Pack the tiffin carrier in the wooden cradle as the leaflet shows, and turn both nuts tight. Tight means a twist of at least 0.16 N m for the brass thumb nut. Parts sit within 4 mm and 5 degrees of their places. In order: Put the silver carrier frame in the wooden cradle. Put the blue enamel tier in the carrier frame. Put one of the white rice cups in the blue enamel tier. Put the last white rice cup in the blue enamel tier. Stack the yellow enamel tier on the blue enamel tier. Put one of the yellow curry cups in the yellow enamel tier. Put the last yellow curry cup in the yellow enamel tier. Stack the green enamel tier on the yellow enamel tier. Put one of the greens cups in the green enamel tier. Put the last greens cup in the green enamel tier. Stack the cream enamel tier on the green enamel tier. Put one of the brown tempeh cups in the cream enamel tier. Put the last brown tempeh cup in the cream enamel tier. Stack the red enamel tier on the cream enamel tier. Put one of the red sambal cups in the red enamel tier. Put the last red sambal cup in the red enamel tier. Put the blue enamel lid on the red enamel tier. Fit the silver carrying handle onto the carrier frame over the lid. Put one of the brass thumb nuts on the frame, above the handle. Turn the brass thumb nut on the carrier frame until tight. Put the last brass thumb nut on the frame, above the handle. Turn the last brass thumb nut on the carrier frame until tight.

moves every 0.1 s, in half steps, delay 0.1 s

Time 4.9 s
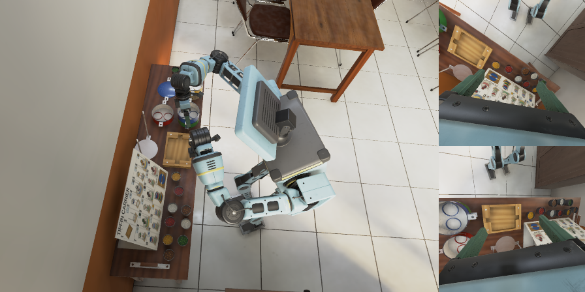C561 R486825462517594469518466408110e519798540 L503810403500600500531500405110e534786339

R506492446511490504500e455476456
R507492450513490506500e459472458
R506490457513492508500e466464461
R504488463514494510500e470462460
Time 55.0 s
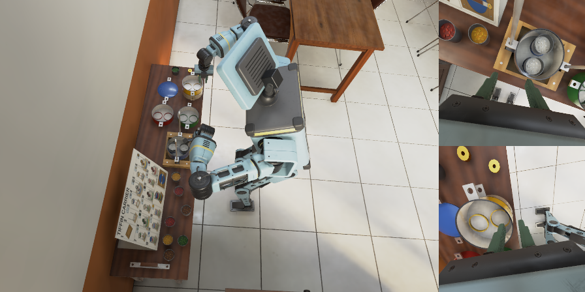C561 R505870567500600500600500504028e568794607 L493870438469595496485500599067e509802362

L477494398498486504500
L478494397498484504500e553482424
L477492398498484504500
L477492398498484504500
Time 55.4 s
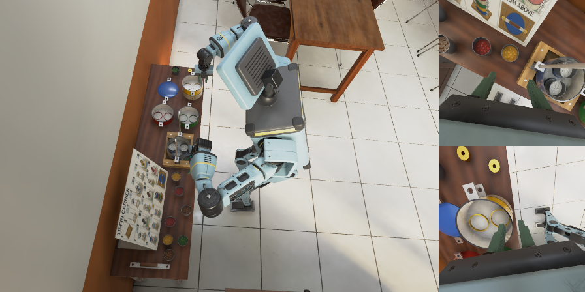C561 R505870567500600500600500504028e568794607 L487868413467594490473500596067e521798344

L478494397498484504500
L478492397498484505500
L477492398498484505500
L477492398498484504500
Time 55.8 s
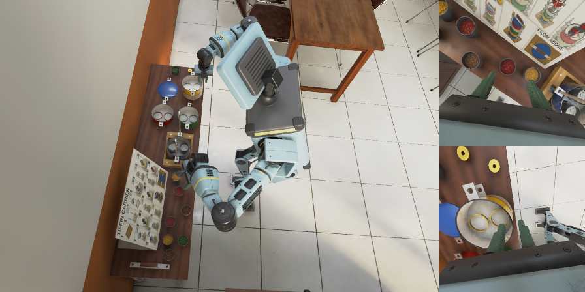C561 R506870567500600500600500504028e568794607 L483867394465593486462500593067e536797331

L477492398498484504500
L477492398498484504500e556492468
L477492395498484505500e555488471
L478492395498484504500
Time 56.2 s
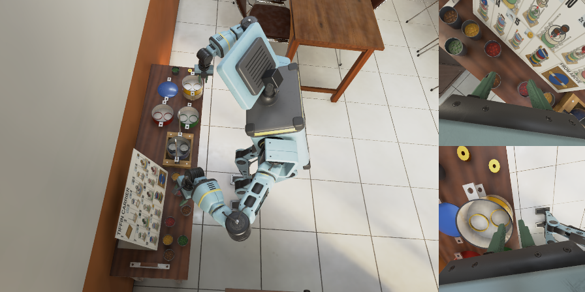C561 R505870567500600500600500504028e568794607 L478865371465592480452500588067e548796324

L478492397498486504500
L477490398496486505500
L478494397496484505500
L480496403496484505500
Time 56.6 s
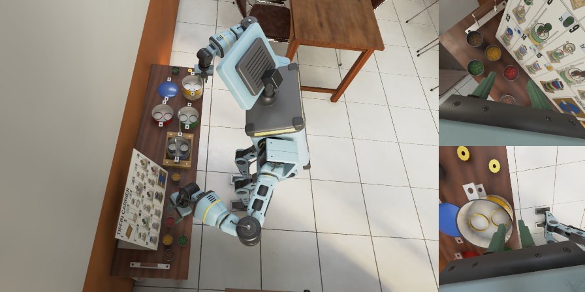C561 R506870567500600500600500504028e568794607 L472863346465590474441500581067e556796321

L482502411496484505500
L485512433498486504500
L492522458498490501500
L496520481498494501500
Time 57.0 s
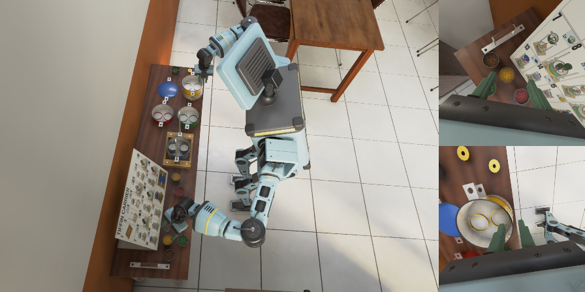C561 R506870567500600500600500504028e568794607 L469865331466589469433500574067e558797320

L499510494
hold
hold
R500514500
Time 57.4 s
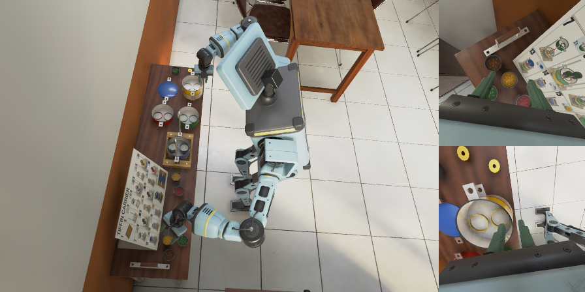C561 R506870567500600500600500504028e568794607 L469867330466588468432500573067e558797320

R500530500498502501500
R500538500
R500540500
R500534500
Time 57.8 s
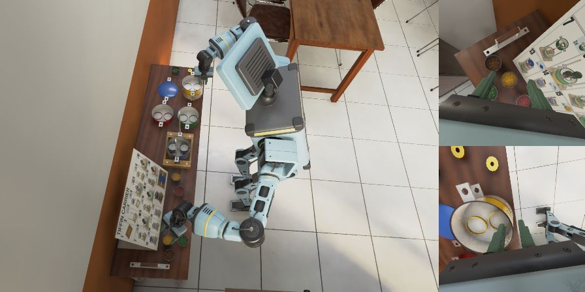C561 R506877567500600500600500503028e566796606 L469867330466588468432500573067e558797320

R500524500
R500512500
hold
hold
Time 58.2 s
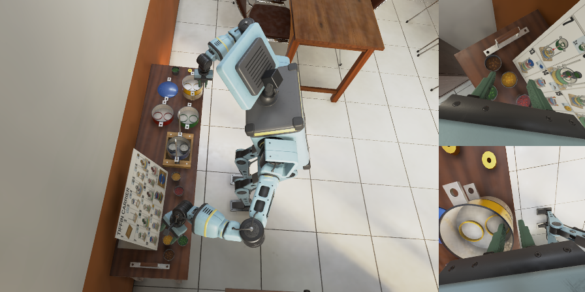C561 R506881567500600500600500503028e565797606 L469867330466588468432500573067e558797320

hold
R500500500500500500472
hold
hold
hold
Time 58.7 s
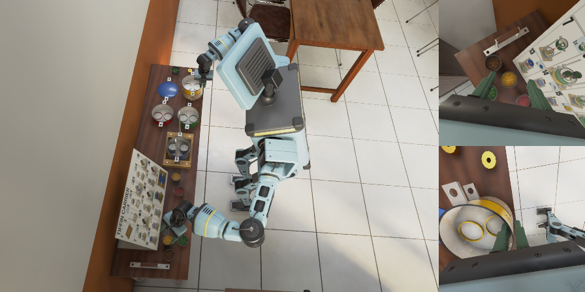C561 R506881567500600500600500503004e565797606 L469867330466588468432500573067e558797320

hold
hold
R498492501
R498478501
R499460498
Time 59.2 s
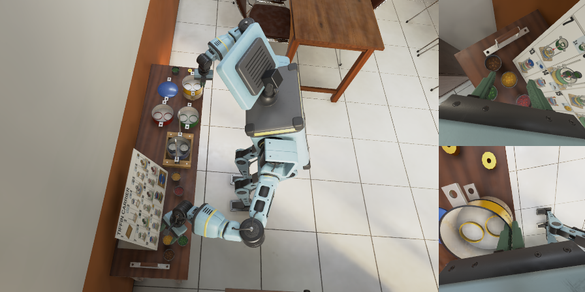C561 R506878567500600500600500503004e566796606 L469867330466588468432500573067e558797320

R500446491
R492432477
R486422460
R479418443501500502500
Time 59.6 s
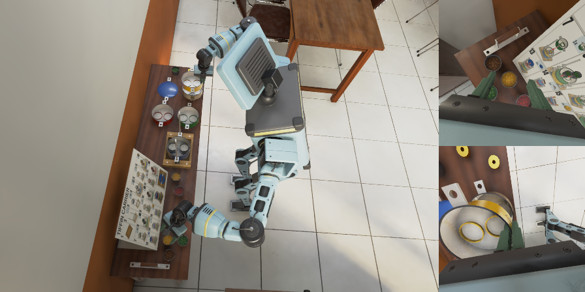C561 R503863560500600500600500503004e565793606 L469867330466588468432500573067e558797320

R475420431501502502500e448468481
R476426426e440464475
R475430424500502500500e438466471
R473436421e434464464
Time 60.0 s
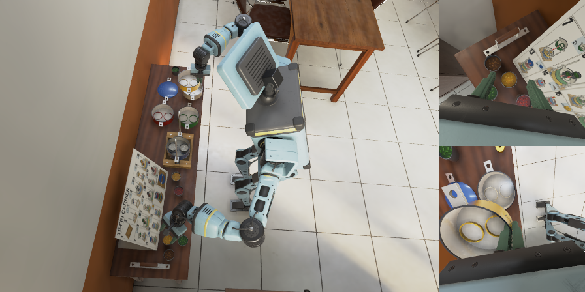C561 R498847544500600500600500501004e553786601 L469867330466588468432500573067e557797320

R474438418
R477440414
R477446412500502500500
R478448409
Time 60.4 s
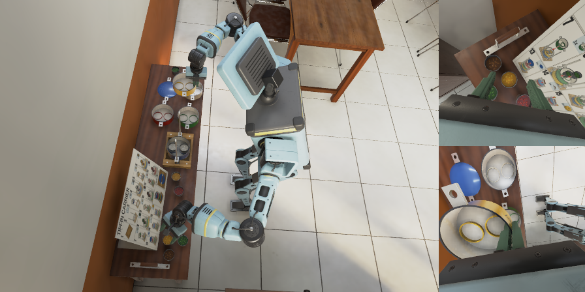C561 R492834525500600500600500500004e538779590 L469867330466588468432500573067e557797320

R480454408499502503500e442460434 L500500500
R482456407499502503500
R481458405
R481458402500502500500
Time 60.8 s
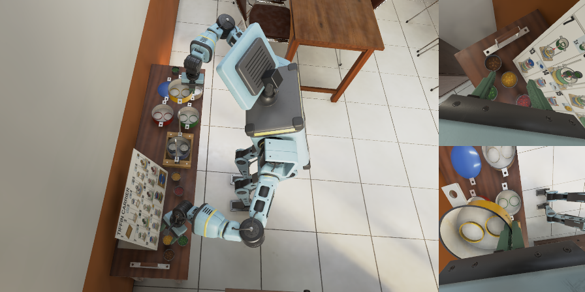C561 R489826507499600500600501499004e525771575 L469867330466588468432500573067e558797320

R481460402e455472417
R481460402e464468417
R482460404499502503500e469472412
R482462404e475474411
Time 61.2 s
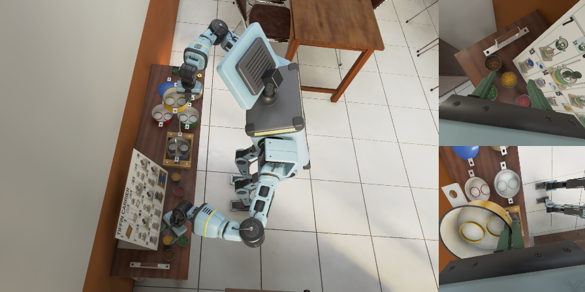C561 R484816483500600500600500497004e516765556 L469867330466588468432500573067e557797320

R481462402500502500500e477480403
R481470402e482486404
R484494408498502501500e485496409
R487512429499502503500
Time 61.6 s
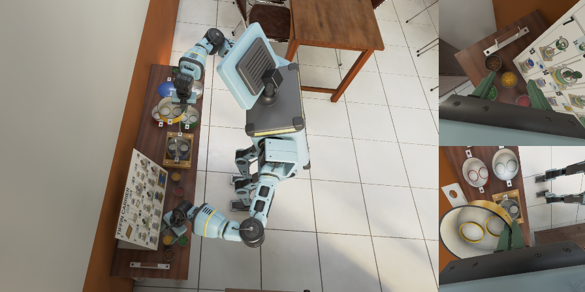C561 R481812464500600500600500496004e512762535 L469867330466588468432500573067e557797320

R492526461
R497526486
R499514498
hold
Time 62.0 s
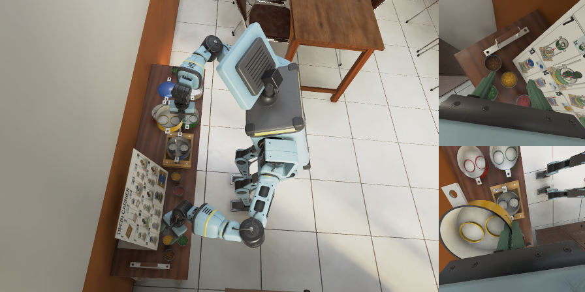C561 R480816459500600500600500496004e511764530 L469867330466588468432500573067e558797320

hold
hold
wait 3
R519506496500504500500
R538514490498506501500
